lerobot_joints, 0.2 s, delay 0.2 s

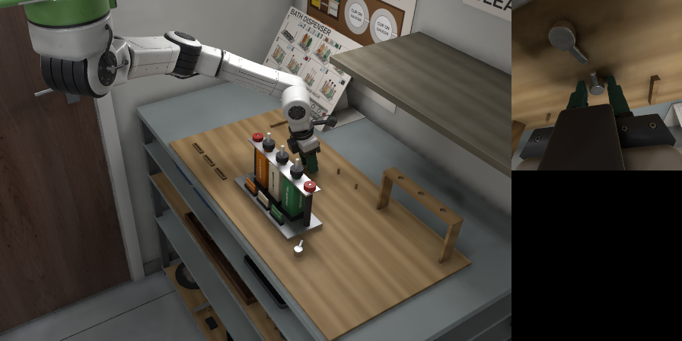R joints -42 71 106 66 -72 -54 157, 920 34 28, 26 -3 -97, 14 99 0, 34. Torso joints 569. Base. Camera 154 -934 950, 41 68 -61, 86 -51 0
{"j1.pos": -42.3, "j2.pos": 71.3, "j3.pos": 106.3, "j4.pos": 65.7, "j5.pos": -72.0, "j6.pos": -54.2, "j7.pos": 156.5, "grip.pos": 37, "t1.pos": 569.5, "forward.pos": 0.0, "left.pos": 0.0, "turn_left.pos": 0.0}

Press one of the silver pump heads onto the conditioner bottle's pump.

{"j1.pos": -42.3, "j2.pos": 71.3, "j3.pos": 106.3, "j4.pos": 65.7, "j5.pos": -72.0, "j6.pos": -54.2, "j7.pos": 156.5, "grip.pos": 14, "t1.pos": 569.5, "forward.pos": 0.1, "left.pos": 0.0, "turn_left.pos": 0.0}
